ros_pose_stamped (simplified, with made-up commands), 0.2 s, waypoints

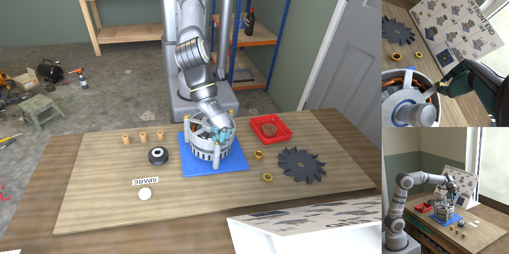R 533 -8 128, -2 0 -100, 93 37 -2, 1, tips 11 29 104, 13 49 105, 6 37 56. Base. Camera 913 -127 527, -74 10 -67, 14 99 -1
pose: {position: {x: 0.5334, y: -0.0079, z: 0.1279}, orientation: {x: -0.560, y: -0.828, z: 0.006, w: 0.006}}
gripper: {position: 0.0015}
thumb: {thumb_x: 0.0112, thumb_y: 0.0291, thumb_z: 0.1044}
index: {index_x: 0.0132, index_y: 0.0493, index_z: 0.1052}
middle: {middle_x: 0.0057, middle_y: 0.0371, middle_z: 0.0564}
base: {forward: 0.0000, left: 0.0000, turn_left: 0.000}

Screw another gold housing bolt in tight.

pose: {position: {x: 0.5343, y: -0.0080, z: 0.1297}, orientation: {x: -0.757, y: -0.654, z: 0.001, w: 0.002}}
gripper: {position: 0.0000}
thumb: {thumb_x: 0.0137, thumb_y: 0.0443, thumb_z: 0.0989}
index: {index_x: 0.0154, index_y: 0.0365, index_z: 0.1004}
middle: {middle_x: 0.0057, middle_y: 0.0371, middle_z: 0.0553}
base: {forward: 0.0004, left: -0.0002, turn_left: 0.000}
